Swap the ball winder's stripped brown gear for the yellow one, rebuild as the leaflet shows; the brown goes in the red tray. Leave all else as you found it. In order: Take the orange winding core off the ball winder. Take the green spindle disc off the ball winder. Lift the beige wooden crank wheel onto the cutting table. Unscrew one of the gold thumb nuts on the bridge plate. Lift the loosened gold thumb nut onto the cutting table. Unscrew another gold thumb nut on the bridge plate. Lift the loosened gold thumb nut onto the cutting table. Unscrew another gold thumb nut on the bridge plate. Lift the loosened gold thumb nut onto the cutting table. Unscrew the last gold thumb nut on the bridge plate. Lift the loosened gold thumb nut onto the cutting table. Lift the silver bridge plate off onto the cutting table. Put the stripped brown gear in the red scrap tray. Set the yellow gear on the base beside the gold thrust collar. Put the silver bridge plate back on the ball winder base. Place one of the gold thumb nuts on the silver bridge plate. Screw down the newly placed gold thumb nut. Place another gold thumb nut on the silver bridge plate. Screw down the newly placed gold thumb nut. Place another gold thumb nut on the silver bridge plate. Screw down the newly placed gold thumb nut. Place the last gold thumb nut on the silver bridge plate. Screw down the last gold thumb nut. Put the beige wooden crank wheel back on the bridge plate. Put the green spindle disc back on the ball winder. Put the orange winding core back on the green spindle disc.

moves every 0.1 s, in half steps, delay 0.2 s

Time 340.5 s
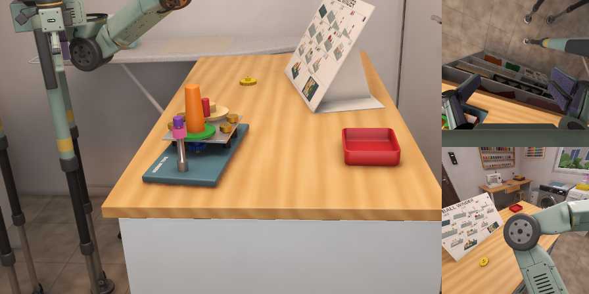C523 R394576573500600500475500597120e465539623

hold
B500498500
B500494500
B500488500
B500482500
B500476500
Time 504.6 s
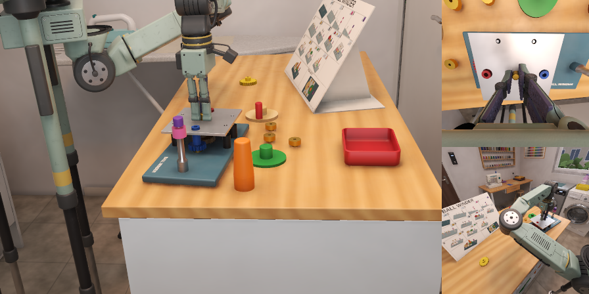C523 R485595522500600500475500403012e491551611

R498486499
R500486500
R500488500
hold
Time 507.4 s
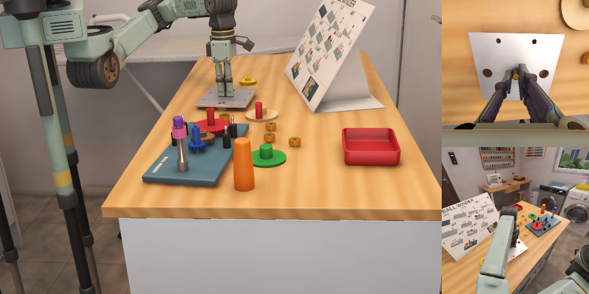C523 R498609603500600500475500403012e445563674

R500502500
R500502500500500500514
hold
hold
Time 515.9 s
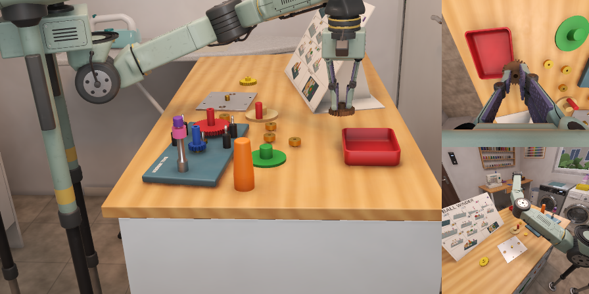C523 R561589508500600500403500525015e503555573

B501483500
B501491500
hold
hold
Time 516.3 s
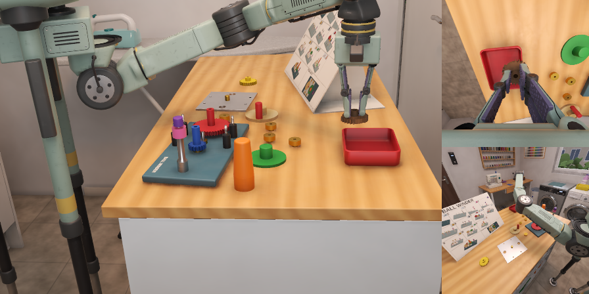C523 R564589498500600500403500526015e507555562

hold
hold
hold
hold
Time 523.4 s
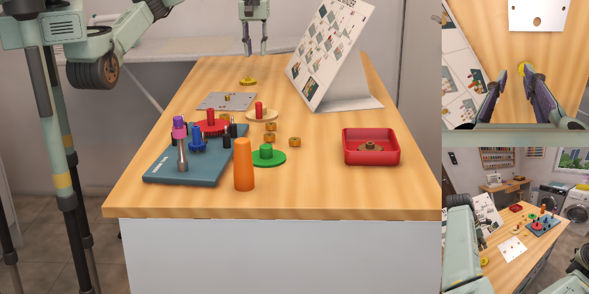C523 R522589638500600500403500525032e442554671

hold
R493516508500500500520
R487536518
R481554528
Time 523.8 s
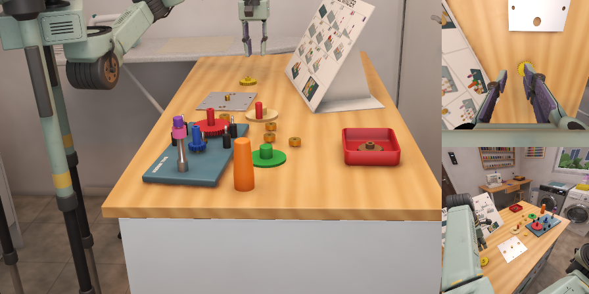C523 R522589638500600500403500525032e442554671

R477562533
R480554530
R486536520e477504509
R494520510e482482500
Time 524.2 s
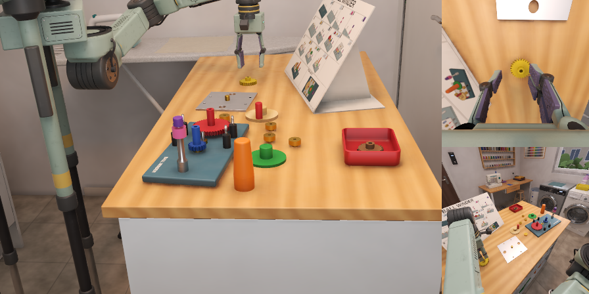C523 R518601644500600500403500525052e436560675

R496508505e490480497
R497504503e493492499
hold
R499502502
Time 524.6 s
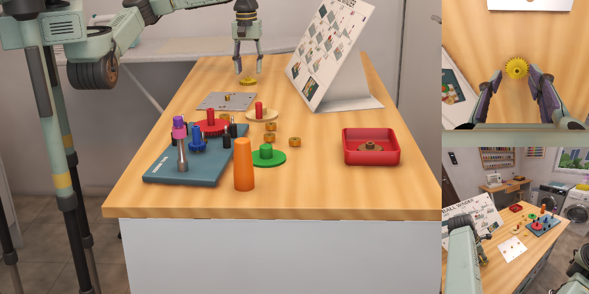C523 R516605647500600500403500525052e432559676

hold
hold
hold
R500510500500500500480
R497520500
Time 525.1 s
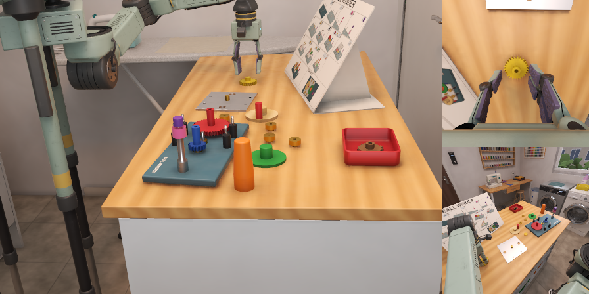C523 R516605647500600500403500525052e432559676

R497522500
R497516500
R498510499
R498506499
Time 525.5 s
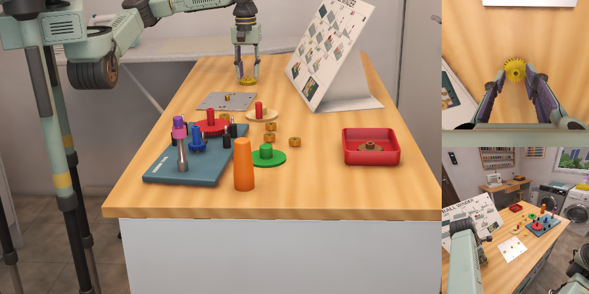C523 R516608647500600500403500525035e431561677

hold
R500502500
hold
hold
hold
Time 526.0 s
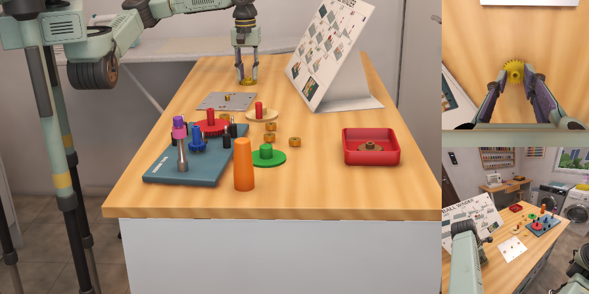C523 R515610647500600500403500525032e431561677

R500502500
R500502500500500500477
R500502500
hold
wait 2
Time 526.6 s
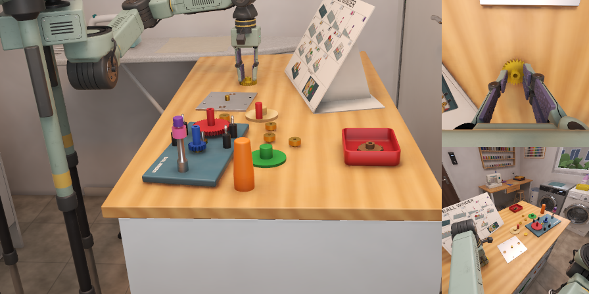C523 R515610647500600500403500525026e431561677

hold
hold
R500500500500500500493
R500498500
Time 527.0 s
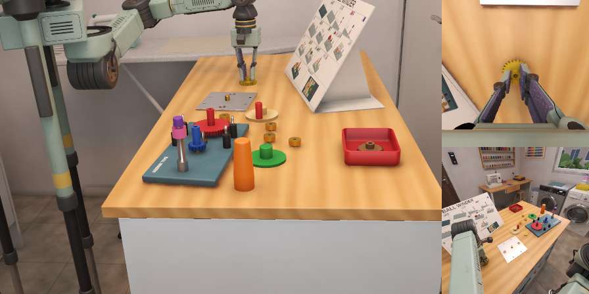C523 R515610647500600500403500525016e431562677

R498482499
R498466493
R492460464
R485462432
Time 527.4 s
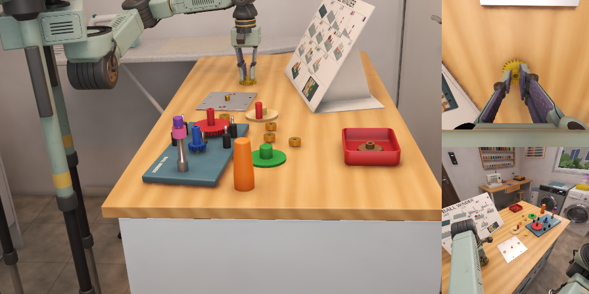C523 R515609647500600500403500525015e431561677

R479470408
R475478400
R475482400
R477484398
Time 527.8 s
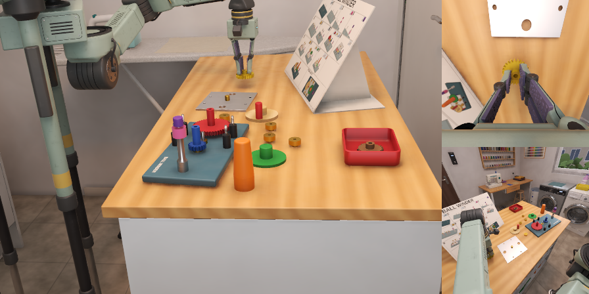C523 R512601634500600500403500525015e433555675

R477482398
R477482398
R475482397e555494473
R477484398e560498470
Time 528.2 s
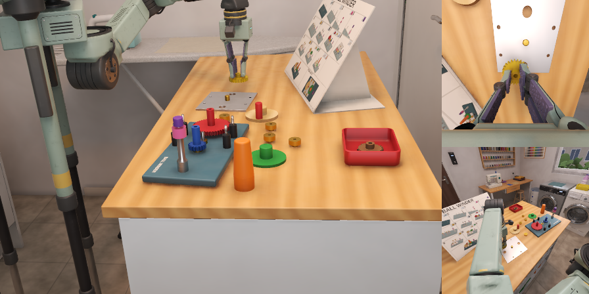C523 R507597612500600500403500525015e439550670

R476484395e559488461
R475482397e568498458
R475482397e569496451
R477484398e564486444
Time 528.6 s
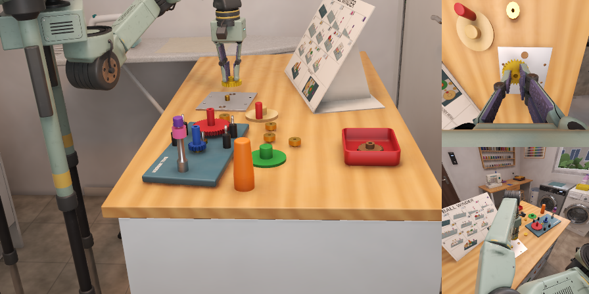C523 R502594590500600500403500525015e450547663

R477482398e569496438
R475482397e566494433
R475484397e565496424
R477484398e563498417
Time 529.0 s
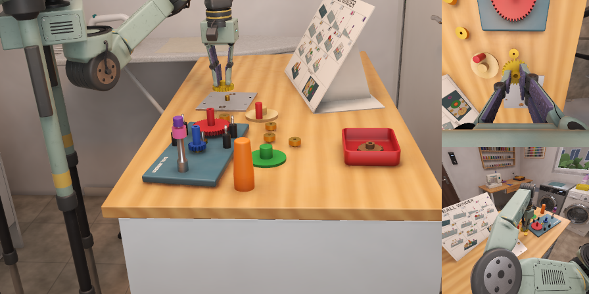C523 R496590568500600500403500525015e465545651

R477484401e555494415
R477482398e554500407
R474482396e547498403
R475488400
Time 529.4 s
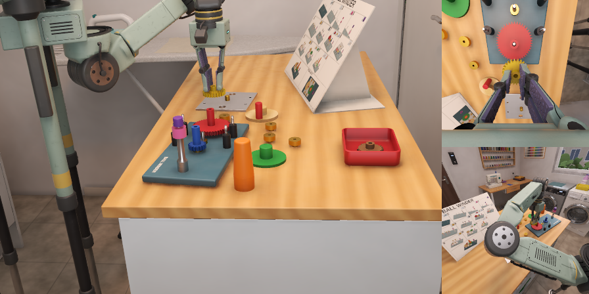C523 R491586547500600501403500525015e478544634

R479504414e525496419
R483520430e532524432
R490526457e527532457
R496526480
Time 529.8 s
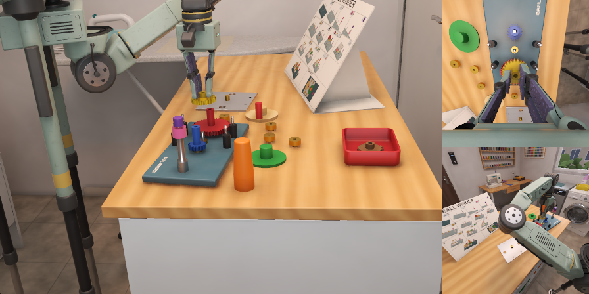C523 R485584526500600501403500525015e486543613

R500518497
R500510500
R500506500
hold
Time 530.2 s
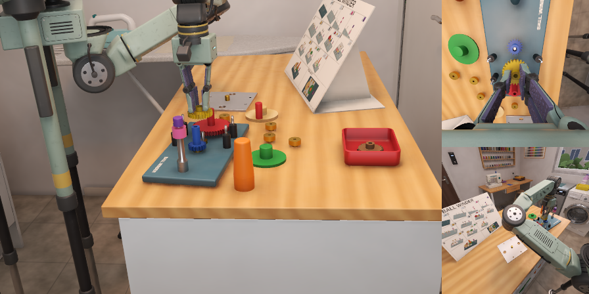C523 R484589520500600500403500525015e490548608

hold
hold
R503516500
R501532498
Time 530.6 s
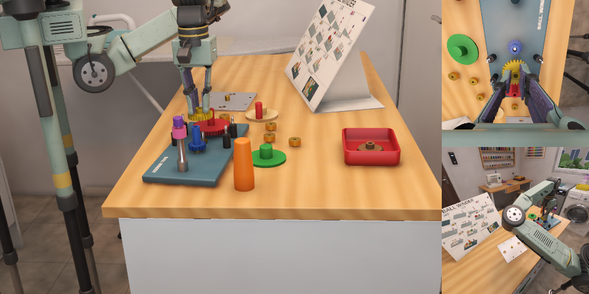C523 R484590520500600500403500525015e490548608

R501536498
R501528498500502500500
R500518500
R500510500
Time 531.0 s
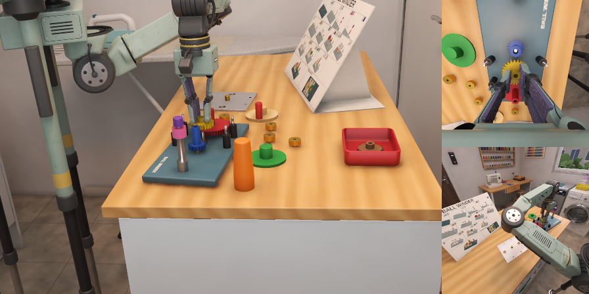C523 R484596519500600500403500526015e491550608

R502504501
hold
R500500500
hold
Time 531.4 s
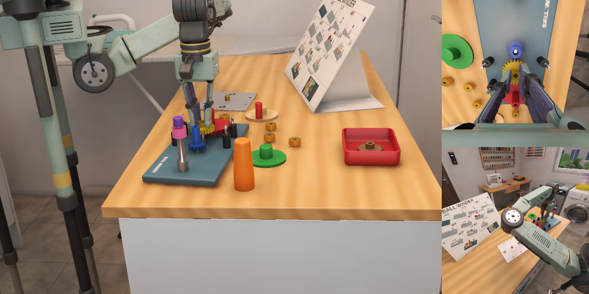C523 R484598519500600500403500526015e491551608

hold
R500500500
R500502500
R500504500
R500508500
R500510500
R500510500
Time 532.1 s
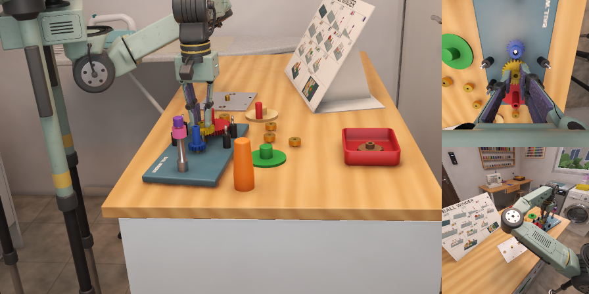C523 R484599519500600500403500526015e491552608

R500510500
R500512500
R500512500
R500510500
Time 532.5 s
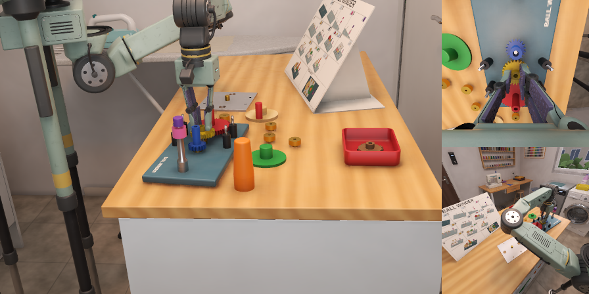C523 R484601519500600500403500526015e491552609

R500510500
R500510500
R500508500
hold
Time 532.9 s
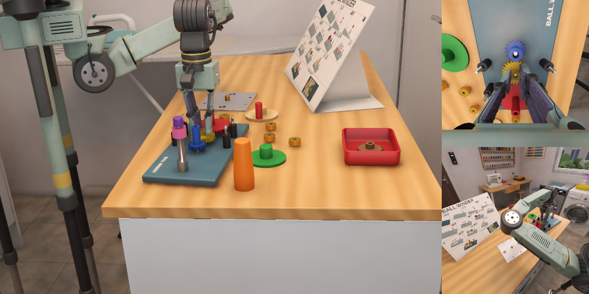C523 R484603519500600500403500526015e492553609

hold
R500502500500500500517
hold
hold
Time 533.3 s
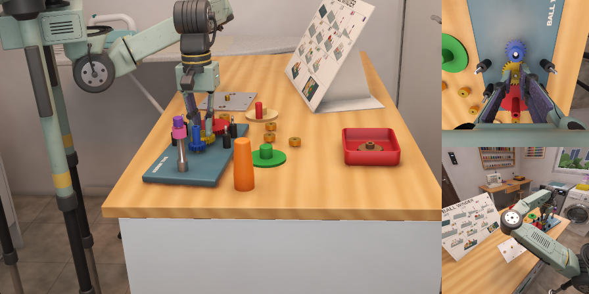C523 R484604519500600500403500526015e492554609

hold
hold
hold
R500490500
